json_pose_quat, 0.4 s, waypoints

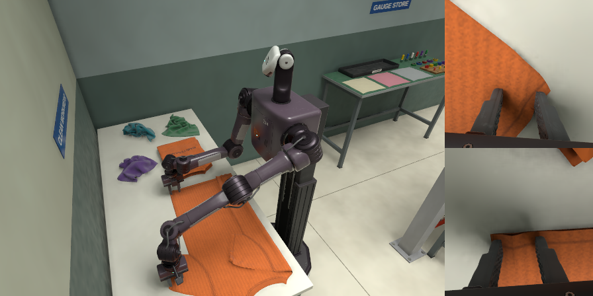R 514 -259 814, 0 0 -100, -100 0 0, 36. L 643 243 815, 0 1 -100, 100 0 0, 36. Base. Camera 660 861 1921, -29 -75 -60, -92 39 -3
{"right": {"position": [0.514, -0.259, 0.814], "rotation": [0.001, 0.708, -0.706, -0.001], "gripper": 0.036}, "left": {"position": [0.643, 0.243, 0.815], "rotation": [0.002, -0.706, -0.708, -0.004], "gripper": 0.036}, "base": [0.000, 0.000, 0.000]}

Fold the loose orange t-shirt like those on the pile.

{"right": {"position": [0.508, -0.259, 0.811], "rotation": [0.001, 0.703, -0.711, -0.002], "gripper": 0.017}, "left": {"position": [0.636, 0.242, 0.812], "rotation": [0.001, -0.705, -0.709, -0.004], "gripper": 0.029}, "base": [0.001, 0.000, 0.000]}
